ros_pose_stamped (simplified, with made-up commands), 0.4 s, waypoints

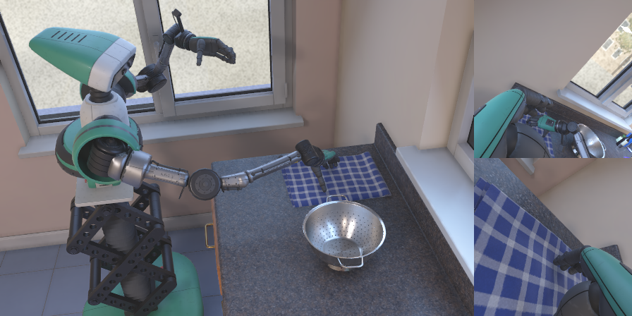R 724 -189 17, 33 -11 -94, 44 90 5, 96, tips 15 -12 123, 21 106 124, 4 106 125, -13 107 122, -28 104 102. L 420 77 387, 8 -96 -26, -100 -7 -3, 96, tips 15 12 123, 21 -106 124, 4 -106 125, -13 -107 122, -28 -104 102. Camera 241 -1425 1114, 12 79 -60, 98 -20 -7
right_pose: {position: {x: 0.7242, y: -0.1889, z: 0.0167}, orientation: {x: 0.228, y: 0.958, z: -0.014, w: 0.174}}
right_gripper: {position: 0.0960}
right_thumb: {thumb_x: 0.0146, thumb_y: -0.0124, thumb_z: 0.1229}
right_index: {index_x: 0.0211, index_y: 0.1057, index_z: 0.1242}
right_middle: {middle_x: 0.0040, middle_y: 0.1063, middle_z: 0.1253}
right_ring: {ring_x: -0.0125, ring_y: 0.1067, ring_z: 0.1216}
right_little: {little_x: -0.0281, little_y: 0.1044, little_z: 0.1022}
left_pose: {position: {x: 0.4197, y: 0.0774, z: 0.3874}, orientation: {x: 0.575, y: -0.545, z: 0.454, w: 0.407}}
left_gripper: {position: 0.0960}
left_thumb: {thumb_x: 0.0150, thumb_y: 0.0120, thumb_z: 0.1231}
left_index: {index_x: 0.0211, index_y: -0.1056, index_z: 0.1242}
left_middle: {middle_x: 0.0040, middle_y: -0.1062, middle_z: 0.1253}
left_ring: {ring_x: -0.0126, ring_y: -0.1069, ring_z: 0.1215}
left_little: {little_x: -0.0281, little_y: -0.1044, little_z: 0.1022}

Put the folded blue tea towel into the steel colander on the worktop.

right_pose: {position: {x: 0.7243, y: -0.1889, z: 0.0092}, orientation: {x: 0.228, y: 0.958, z: -0.014, w: 0.174}}
right_thumb: {thumb_x: 0.0149, thumb_y: -0.0120, thumb_z: 0.1231}
left_pose: {position: {x: 0.4197, y: 0.0774, z: 0.3873}, orientation: {x: 0.575, y: -0.545, z: 0.455, w: 0.407}}
